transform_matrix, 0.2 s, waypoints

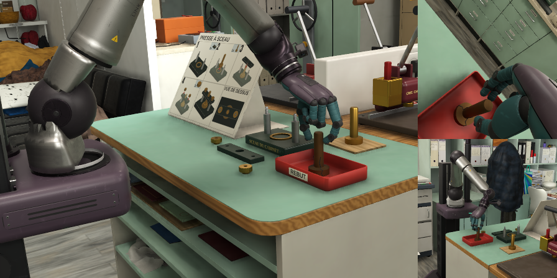R 561 -47 88, 0 -3 -100, 42 -91 3, 31, tips 15 24 124, 24 70 125, 7 70 125, -10 40 64, -21 39 59. Camera -53 -908 382, 38 89 -27, 91 -41 -7
matrix: 0.907 0.422 -0.001 0.561 0.422 -0.906 -0.028 -0.047 -0.013 0.025 -1.000 0.088; gripper: 0.031; thumb: 0.015 0.024 0.124; index: 0.024 0.070 0.125; middle: 0.007 0.070 0.125; ring: -0.010 0.040 0.064; little: -0.021 0.039 0.059

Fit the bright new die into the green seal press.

matrix: 0.907 0.422 0.000 0.563 0.421 -0.906 -0.028 -0.045 -0.012 0.025 -1.000 0.111; thumb: 0.015 0.023 0.124; middle: 0.006 0.070 0.125; ring: -0.010 0.040 0.065
